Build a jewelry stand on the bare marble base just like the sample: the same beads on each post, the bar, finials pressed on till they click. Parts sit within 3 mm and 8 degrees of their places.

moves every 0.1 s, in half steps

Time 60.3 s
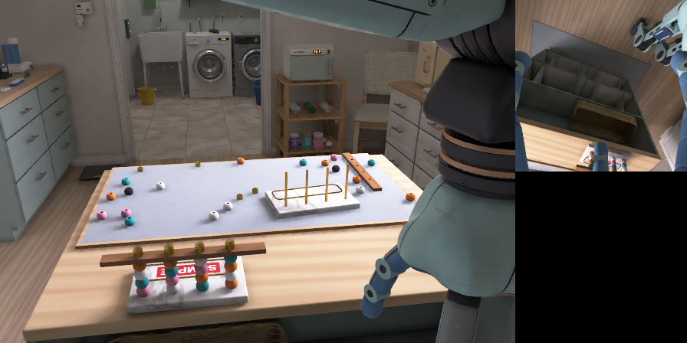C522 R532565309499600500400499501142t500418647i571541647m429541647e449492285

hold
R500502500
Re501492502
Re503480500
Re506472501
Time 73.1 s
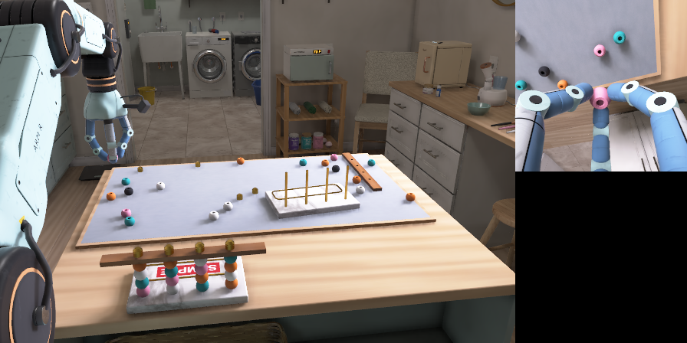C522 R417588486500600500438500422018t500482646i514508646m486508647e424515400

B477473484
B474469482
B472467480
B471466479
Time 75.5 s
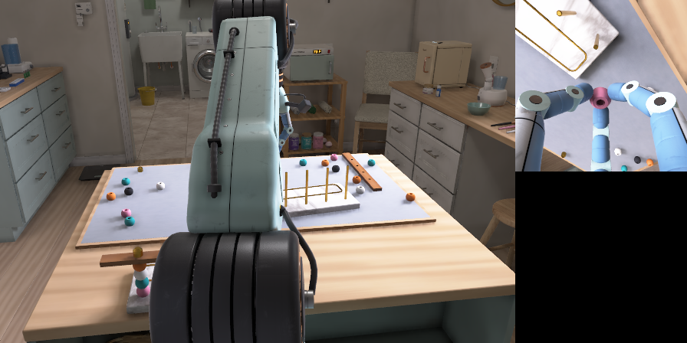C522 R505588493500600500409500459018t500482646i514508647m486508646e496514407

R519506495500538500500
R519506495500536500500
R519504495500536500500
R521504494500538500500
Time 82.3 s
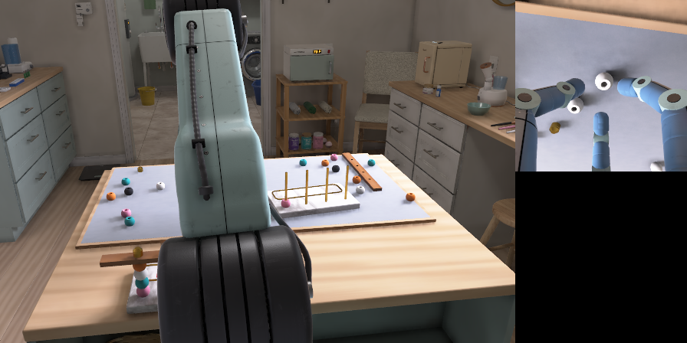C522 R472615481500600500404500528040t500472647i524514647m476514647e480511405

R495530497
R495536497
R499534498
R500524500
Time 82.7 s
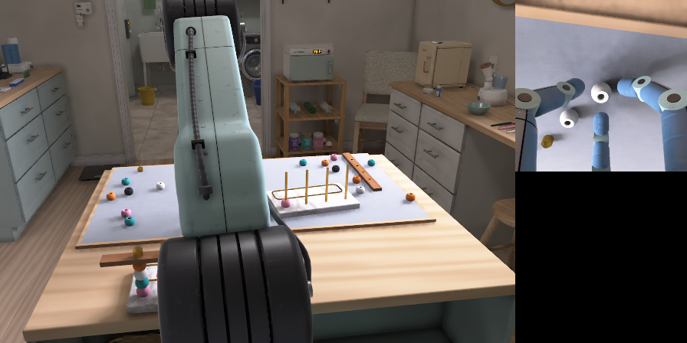C522 R471621481500600500404500528040t500472647i524514647m476514647e479514406

R500516500
R500510500
hold
hold
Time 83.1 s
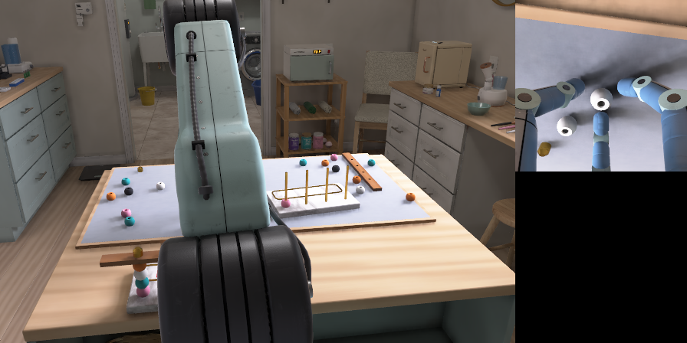C522 R471624481500600500404500528040t500472647i524514647m476514647e479515407

hold
Rt500505500i495497500m505497500
hold
Rt500505500i495497500
Rt500505500i495497500m505497500
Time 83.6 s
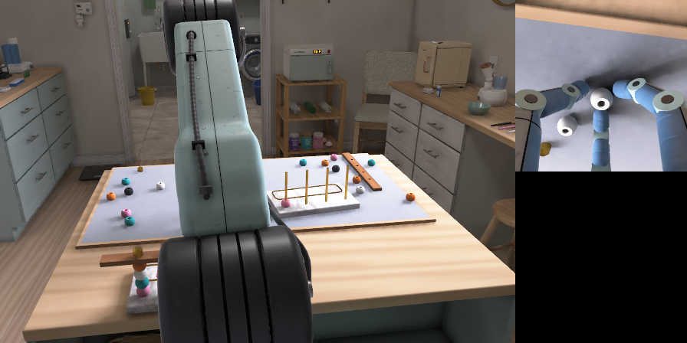C522 R471624481500600500404500528029t500478647i519511647m481511647e479515407

Rt500505500i495497500m505497500
Rt500505500i495497500m505497500
Rt500505500i494497500m505497500
Rt500501500i498499499m502499499
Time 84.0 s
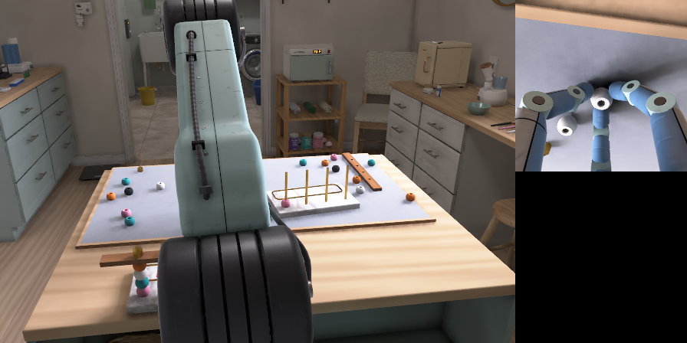C522 R471624481500600500404500528020t500482647i516509648m484509648e479515407

R500500500t500504498i494496496m506497497
Rt500505497i492496495m507496496
hold
Ri493497497
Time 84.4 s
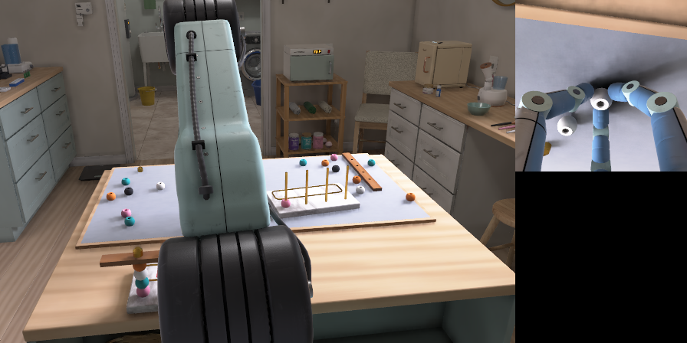C522 R471624481500600500404500528018t500483646i515508647m485508647e479515407

R500490500
R500472500
R502448499
R503426500
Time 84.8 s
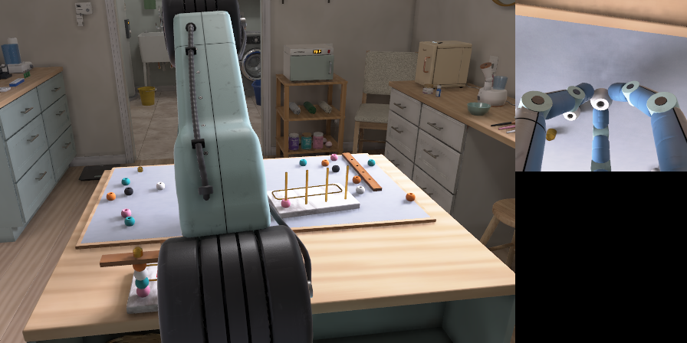C522 R471615481500600500404500528018t500483646i515508647m485508647e479512405

R512410503
R528404506
R551412510
R576434516
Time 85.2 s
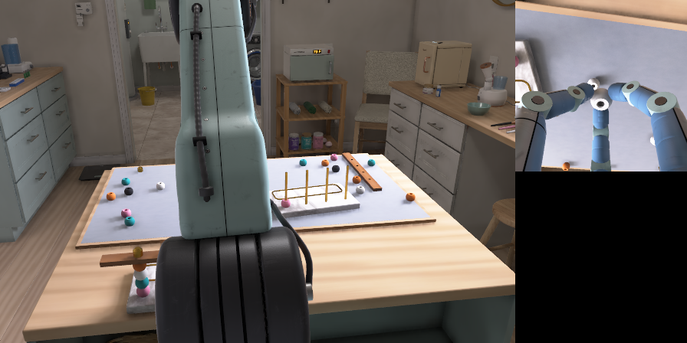C522 R480596482500600500404500528018t500483646i515509647m485508647e483505400

R592456519
R601474522
R607486522
R606496521i494496497
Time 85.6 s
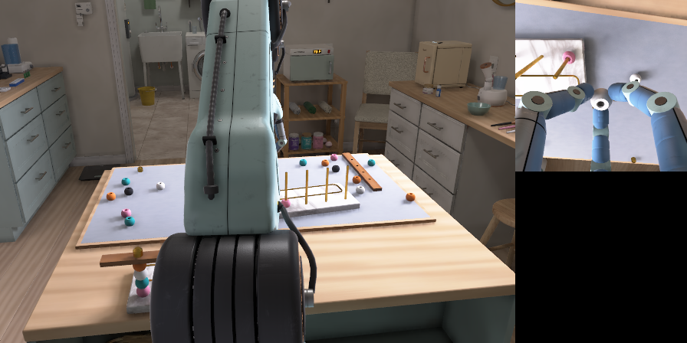C522 R502590487499600500404499528018t500483646i515509647m485508647e493507402

R603502520
R603502520
R588502517
R570502514
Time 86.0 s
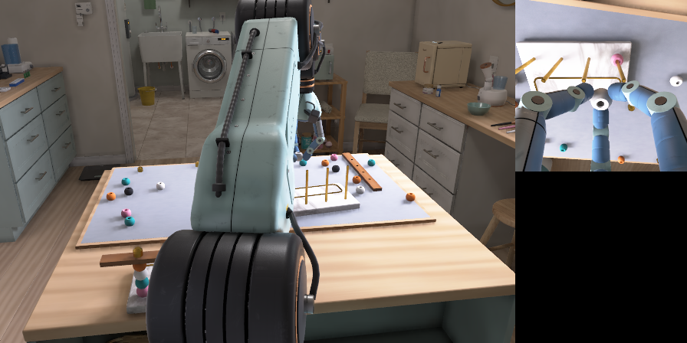C522 R523591491499600500404499528018t500483646i515508647m485508647e504515407

R543502509
R518502504
hold
hold
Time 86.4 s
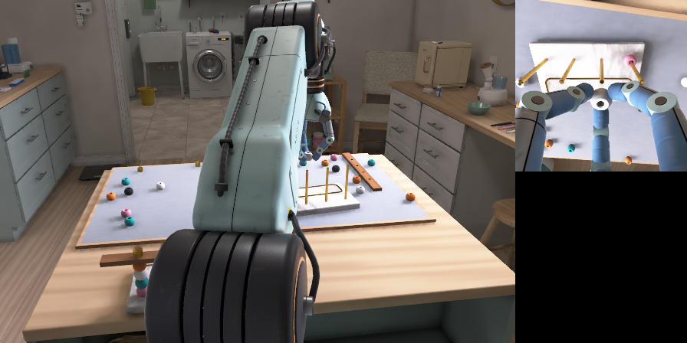C522 R527591492500600500404500528018t500483646i515508647m485508647e507518408

hold
hold
hold
R498500501
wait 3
R499512498505502496500
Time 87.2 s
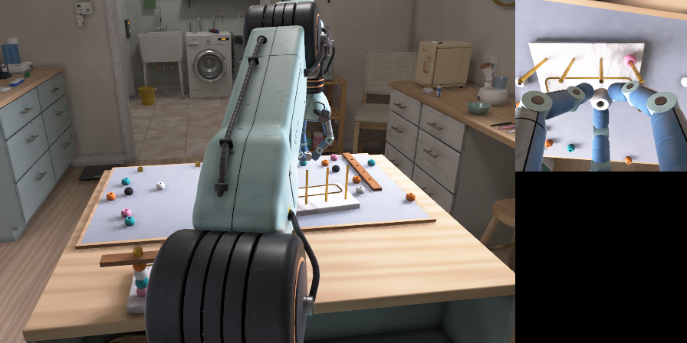C522 R526592492500600500404500528018t500483646i515508647m485508647e507518408

R499522496507502492500
R499520496505500493500
R500518497
R500514500
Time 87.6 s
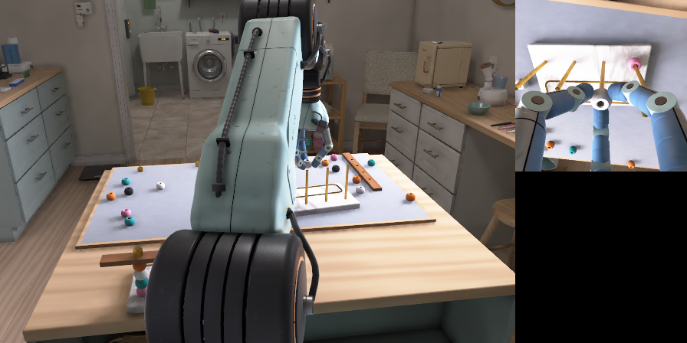C522 R526596491504600503404503528018t500483646i515508647m485508647e505515406

R501512502
R500512500
R500516500
R500528500i495497498m508497497
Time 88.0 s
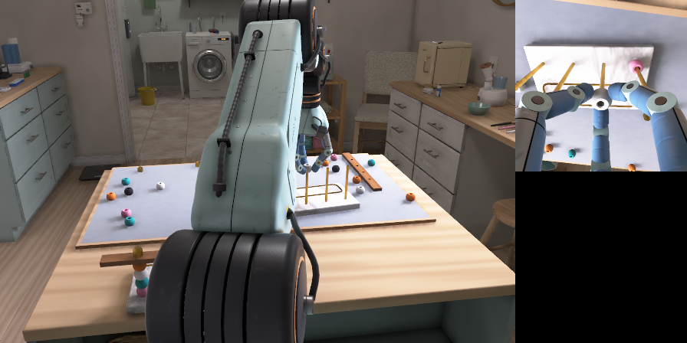C522 R526599492504600504404503528018t500483646i515508647m485508647e505516407

R500540500
R499546498
R500544500
R500544500
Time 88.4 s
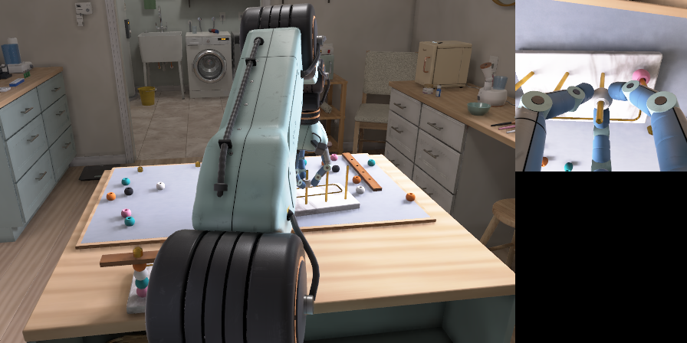C522 R526609492504600503404503528019t500483646i515508647m486509647e506519409

R502546499
R500544497
R500540500
R500530500
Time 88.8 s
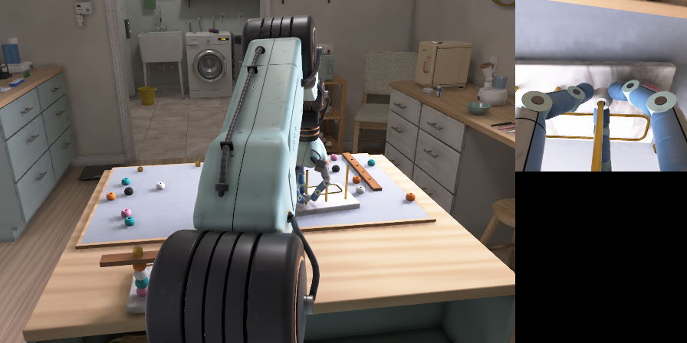C522 R526618491504600503404503528019t500483646i516508647m486509647e506522411

R500518500
hold
hold
Ri493497497m506496496
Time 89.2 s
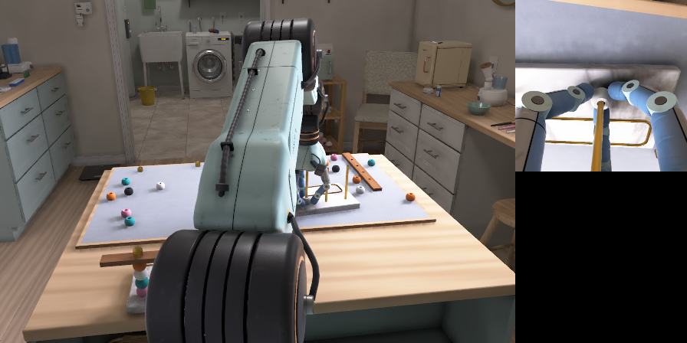C522 R526620491504600503404502528019t500483646i515508647m486509647e506523411

hold
Rt500504498i495498498m505497497
Rt500501500i498499500m502499500
Rt500499500i501500500m499501501
